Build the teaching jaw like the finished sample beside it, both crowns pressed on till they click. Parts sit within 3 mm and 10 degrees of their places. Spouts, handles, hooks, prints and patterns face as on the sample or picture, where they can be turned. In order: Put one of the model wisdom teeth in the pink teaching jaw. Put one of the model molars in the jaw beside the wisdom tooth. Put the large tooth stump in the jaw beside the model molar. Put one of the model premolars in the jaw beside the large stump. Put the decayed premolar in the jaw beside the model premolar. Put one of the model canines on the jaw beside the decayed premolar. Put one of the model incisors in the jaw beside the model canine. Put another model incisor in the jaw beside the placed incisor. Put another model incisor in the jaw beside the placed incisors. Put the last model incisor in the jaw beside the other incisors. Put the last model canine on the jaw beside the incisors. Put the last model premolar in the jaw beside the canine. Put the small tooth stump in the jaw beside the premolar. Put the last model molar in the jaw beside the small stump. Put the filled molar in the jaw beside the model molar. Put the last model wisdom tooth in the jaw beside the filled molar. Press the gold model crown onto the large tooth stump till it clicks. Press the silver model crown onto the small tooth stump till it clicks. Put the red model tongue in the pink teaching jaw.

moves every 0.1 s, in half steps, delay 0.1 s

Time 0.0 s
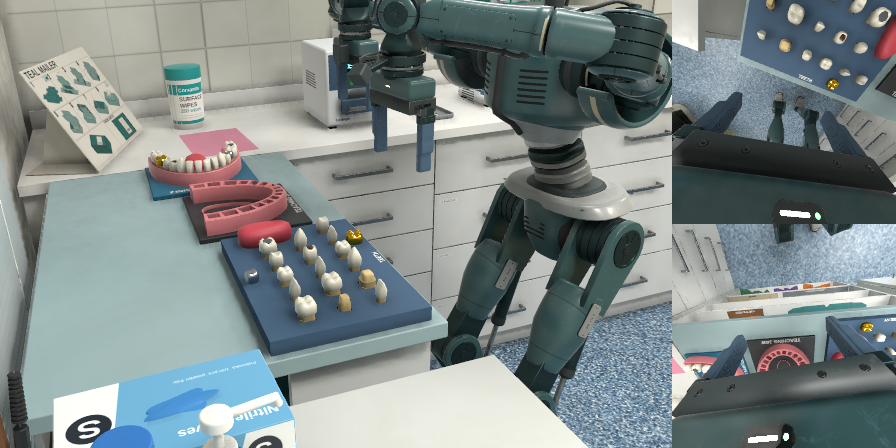C523 R509579587499600500547501412110e507536660 L524578488500600500453500588110e595534465

hold
B501502500
B505506501
B510512503
B515519505
B520525505
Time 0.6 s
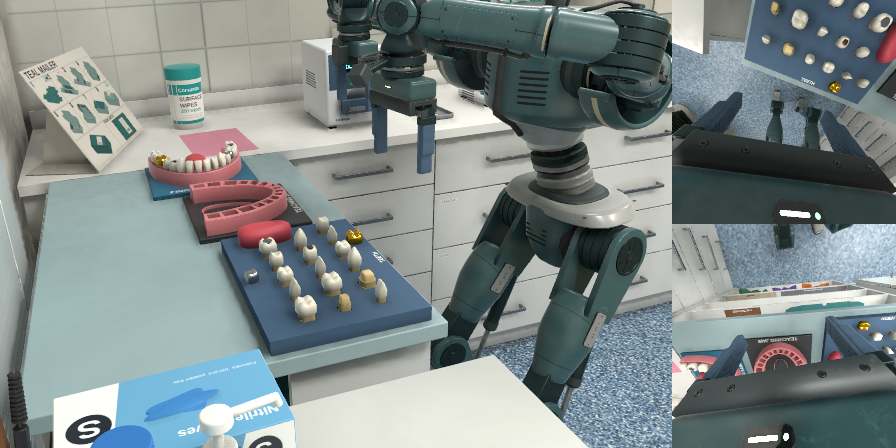C523 R508579582499600500548500412110e506536657 L524578483500600500453500588110e594534462

B524529506
B526533507
B527535508
B529537508
B529536508
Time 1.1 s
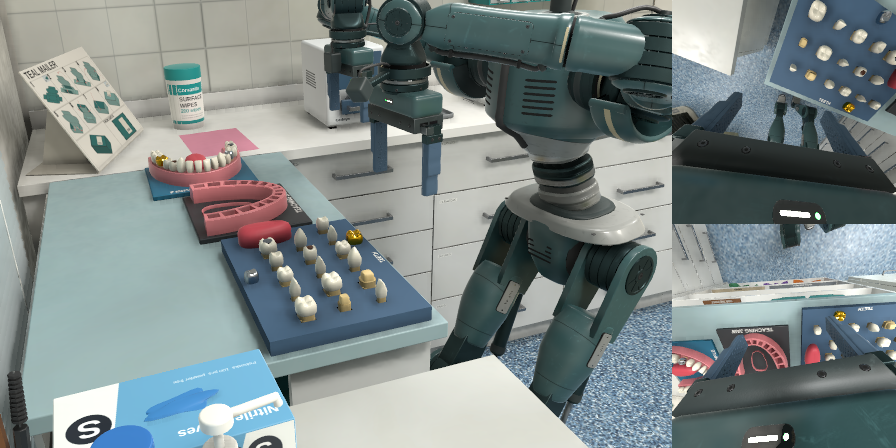C523 R505579559499600500550501413110e501536635 L523578460500600500450500587110e594534442

B529535508
B527533507
B524530506
B520526505
B516520505
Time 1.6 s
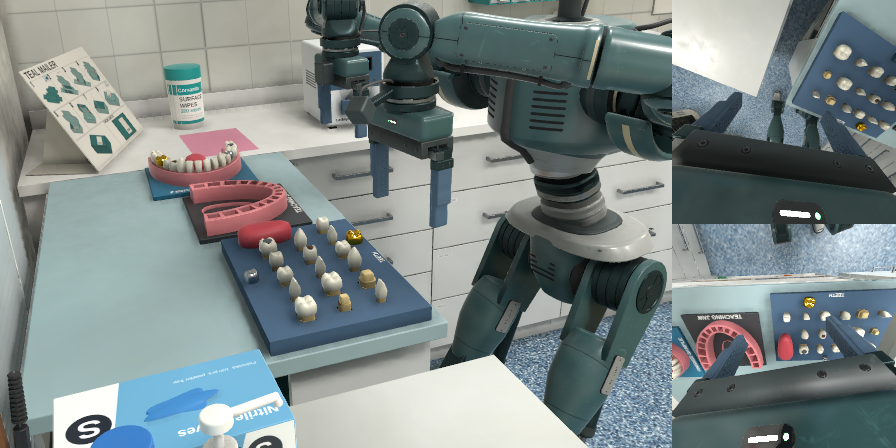C523 R502579533499600500552501415110e495536609 L522578436500600500448500586110e594534419

B511514503
B506508502
hold
hold
hold
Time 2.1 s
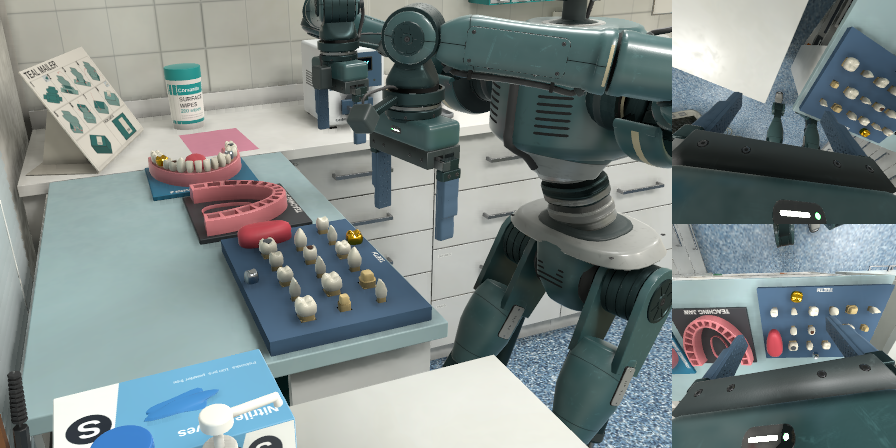C523 R501579526499600500553501415110e494536599 L522578428500600500447500585110e594534410

hold
hold
hold
hold
R500500500500502500460 L500490500
R499500498500504500460 L504480498
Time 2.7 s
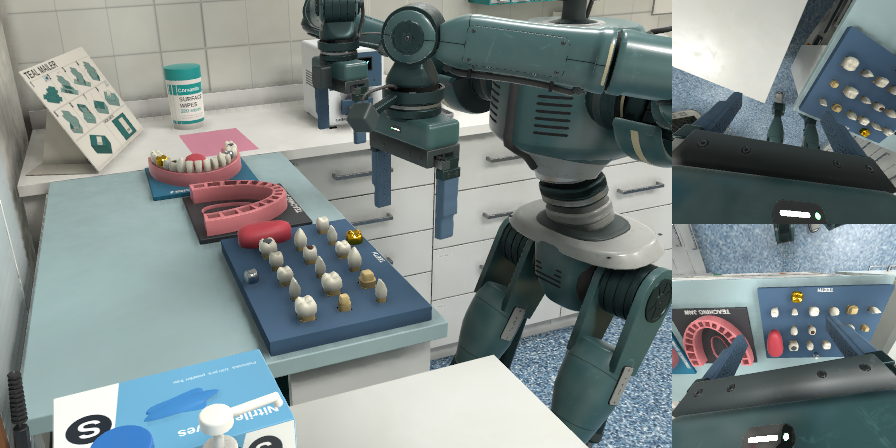C523 R501579526499600500553501415110e494536600 L522578429500600500447500585110e594534410

R500500496500510500460 L515472494
R501500493500518500460 L530472488
R500500488500526500460 L553480480
R500500484500532500460 L575492470
R499500482500538500464 L593500462
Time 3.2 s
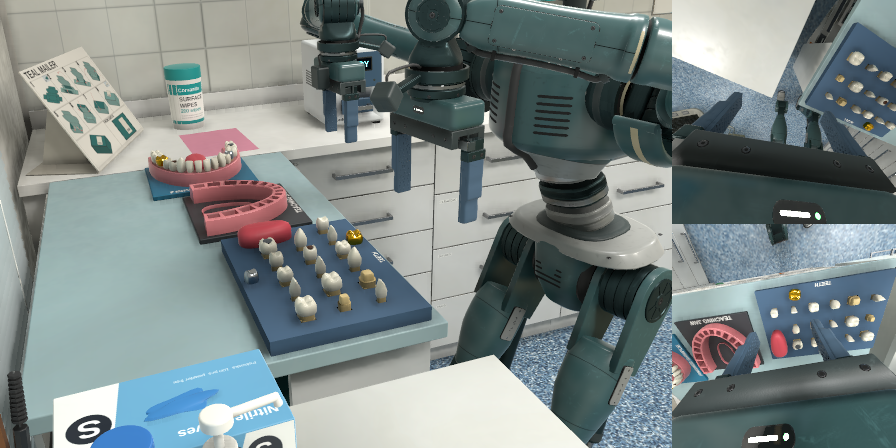C523 R501579525499600500539500408068e493535598 L530572425500600500447500585110e600533408

R499500482500540500500 L603500459
R500500484500540500500 L605500458
R500500484500540500500 L601500460e602522490
R499500482500540500500e501484486 L588500465
R499500482500540500500 L570500473
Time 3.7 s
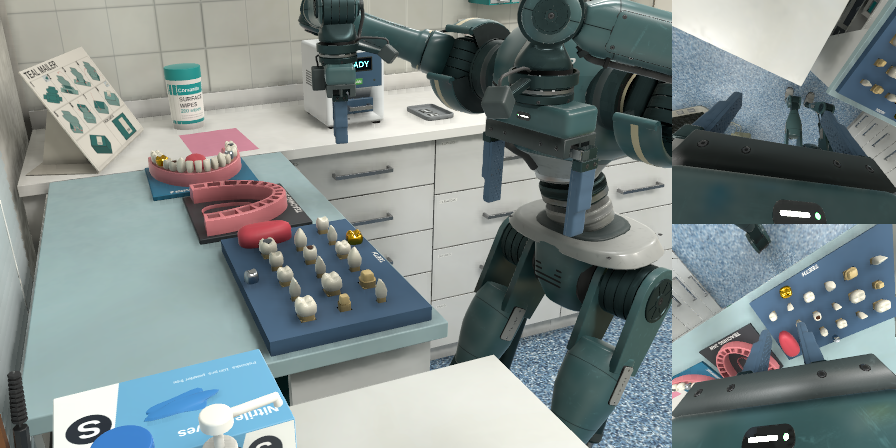C523 R501579520500600500508500400036e493533594 L554572416499600500447500585110e625538403

R499500482500540500500 L545500482
R499500482500540500500 L523500492
R498500483500540500500 L508498498
R498500485500540500500 L502500499
R500500484500540500500
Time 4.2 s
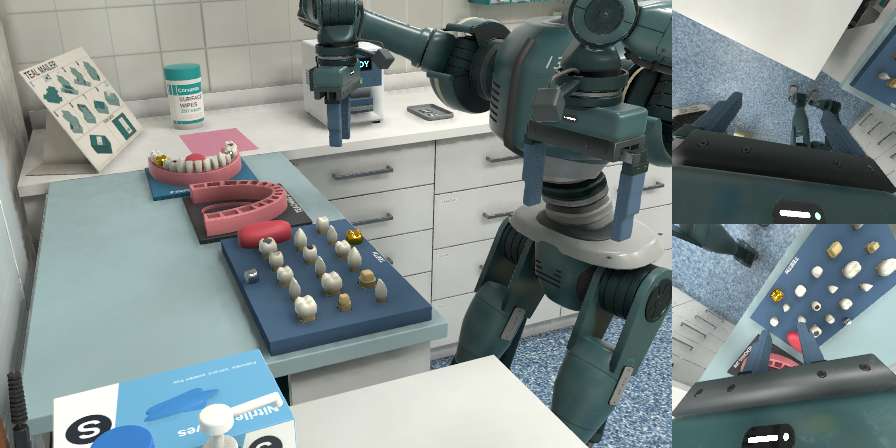C523 R500579515500600501468500405036e493530589 L565572412500600500448500585110e636542403

R499500482500540500500
R499506482500540500500e503488485
R499514482500540500500
R499528482500540500500
R499544482500540500500
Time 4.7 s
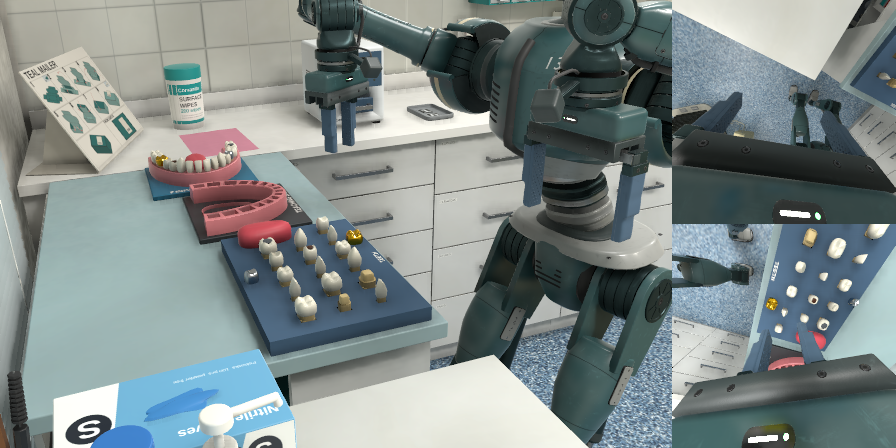C523 R500580511500600501436500423036e493528585 L565572412500600500447500585110e635542403

R500558484498540501500
R498566485498540501500
R498568483500538500500
R499568482500536500500
R499562487500532500500e494514481
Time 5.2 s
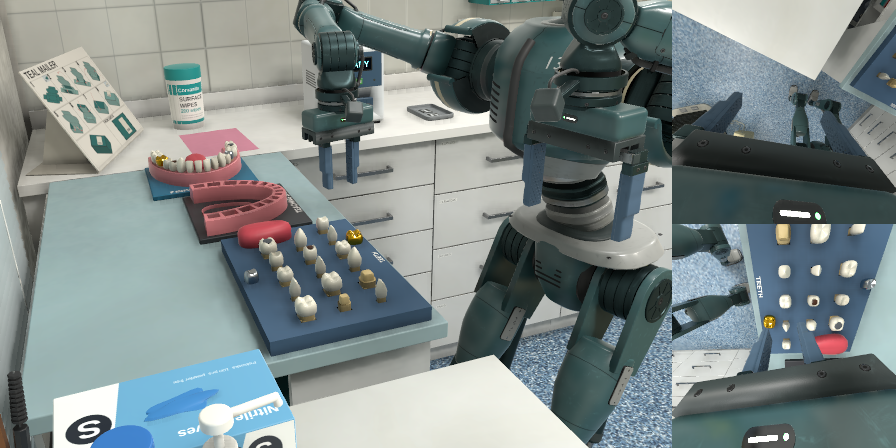C523 R500595507500600500415500448036e491532580 L565572412500600500447500585110e635542403

R500556491500524500500
R499546494498516501500
R500538496498508501500
R500528500
R500518500
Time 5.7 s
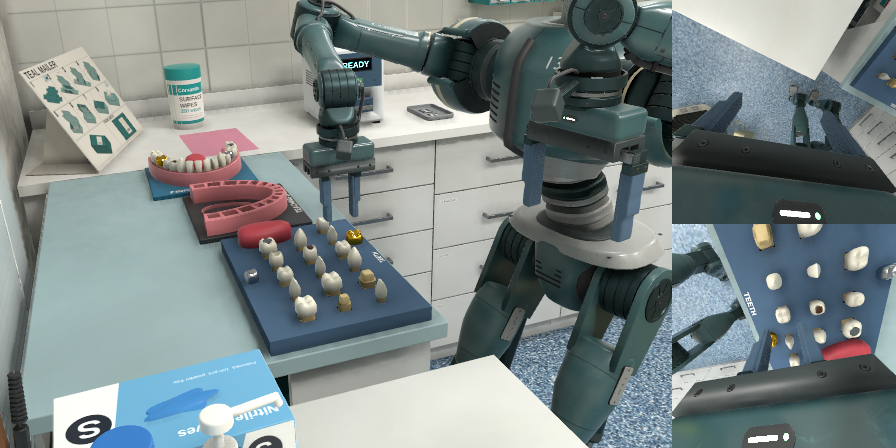C523 R500609504500600500406500466036e489536576 L565572412500600500447500585110e635542403

R500510500
R500506500
hold
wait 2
R500504500
R502512499
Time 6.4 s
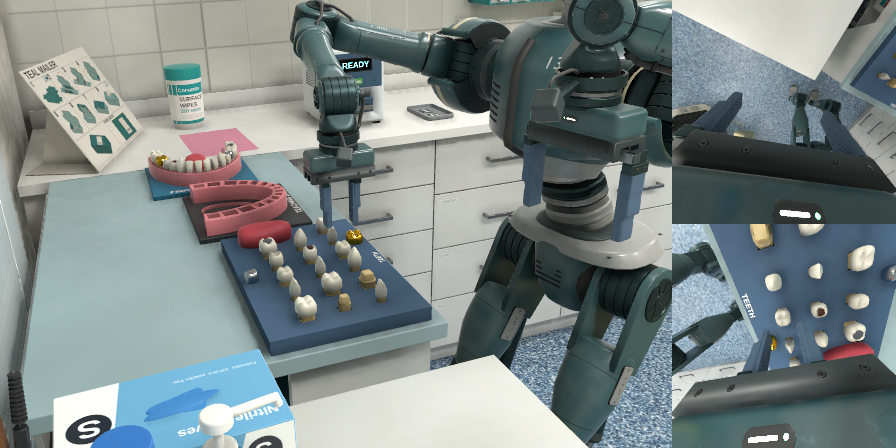C523 R500611504500600500406500465036e489538576 L565572412500600500447500585110e635542403

R504528498
R504540498
R502546499
R499544498
R500534500
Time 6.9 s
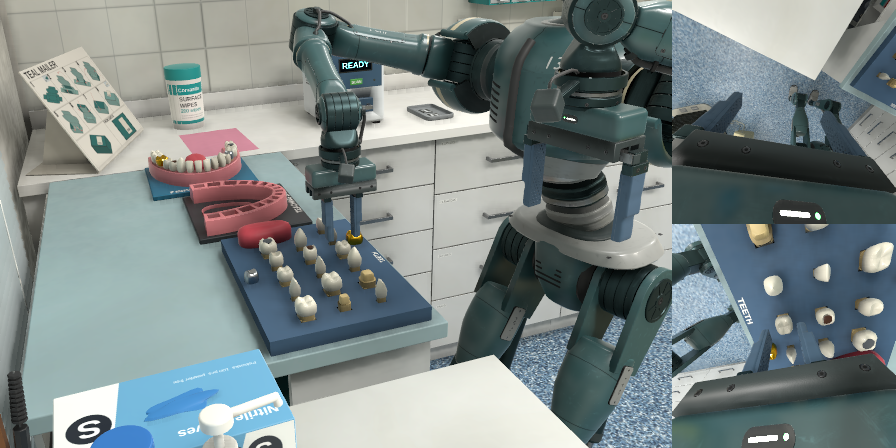C523 R501619504500600500406500465036e488541574 L565572411500600500447500585110e635542403

R498518501
R500506500
R500502500
hold
hold
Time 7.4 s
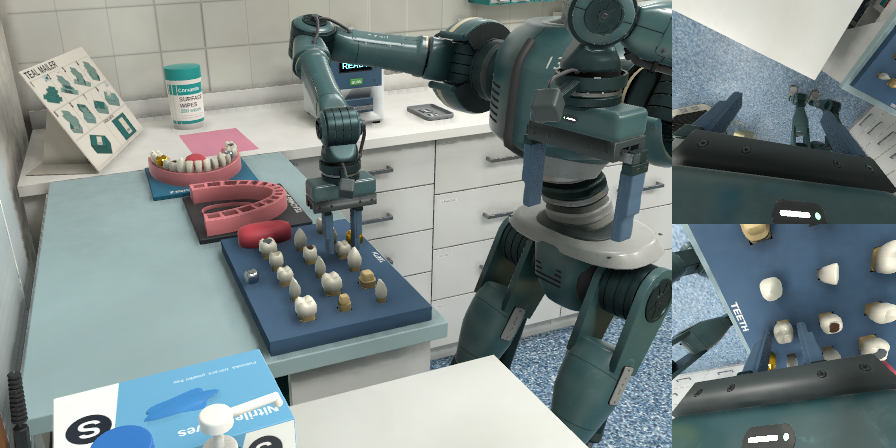C523 R501624504500600500406500465036e487544573 L565572412500600500447500585110e635542403

R500500500500500500464
hold
hold
hold
R500498500
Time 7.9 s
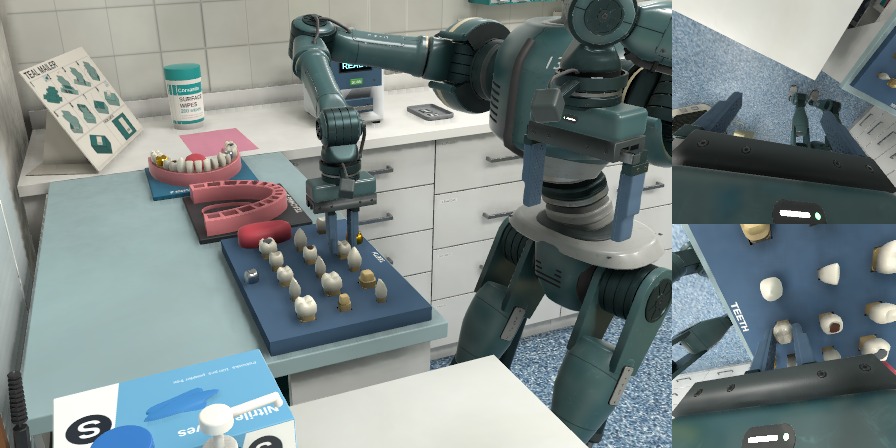C523 R501624504500600500406500465024e487544573 L565572412500600500447500585110e635542403

R500494500
R500484500
R500462500e506474506
R500440500
R498422501500502500500
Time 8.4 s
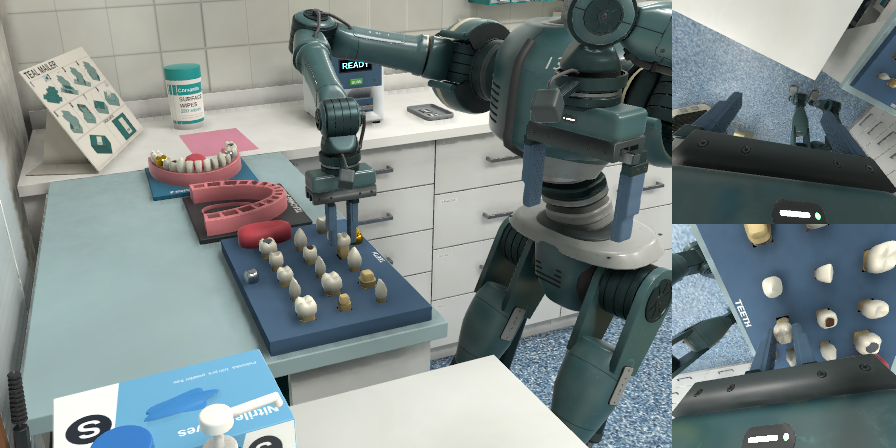C523 R501620504500600500406500465023e488542574 L565572412500600500447500585110e635542403

R493418504502504499500
R484432509502512499500
R474452514500518500500
R461476524500526500500
R453490531500532500500
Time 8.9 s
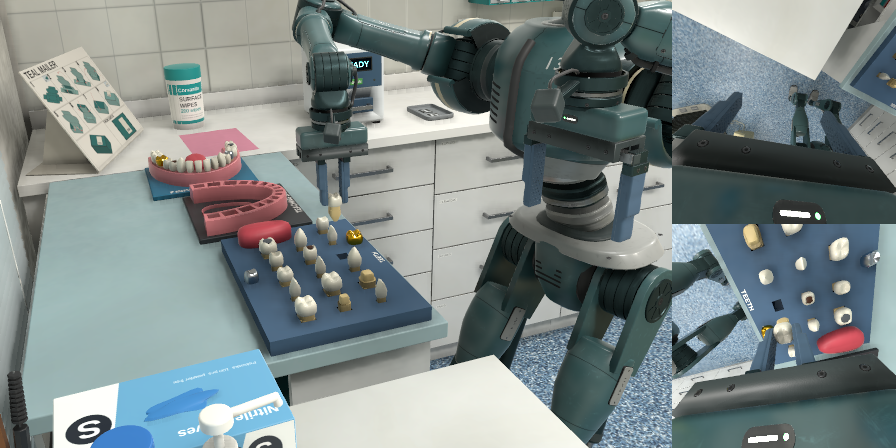C523 R497601506500600500403500475023e490534579 L565572411500600500447500585110e635542403

R447500532500538500500
R445500533500540500500
R445500533500538500500e505498529
R445500533500538500500
R445500533501538502500
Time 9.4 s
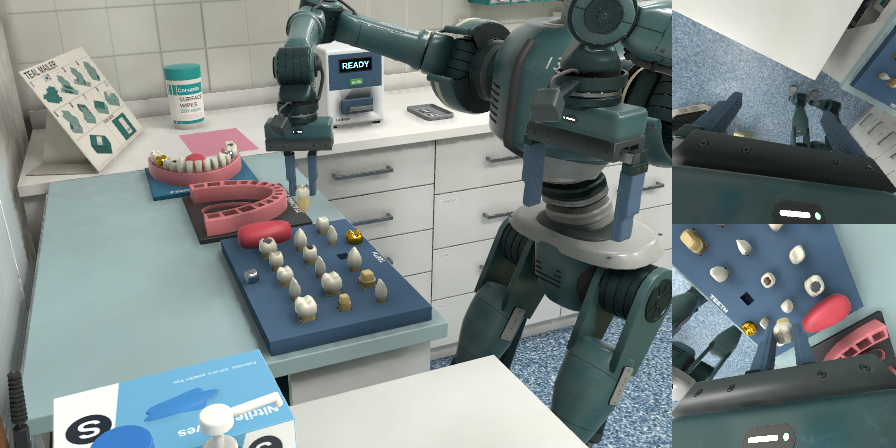C523 R483601515500600500400500509023e491535588 L565572412500600500447500585110e635542403

R444500535501538502500
R444500535500540500500
R445500533500540500500
R445500533500538500500
R445500533501538502500
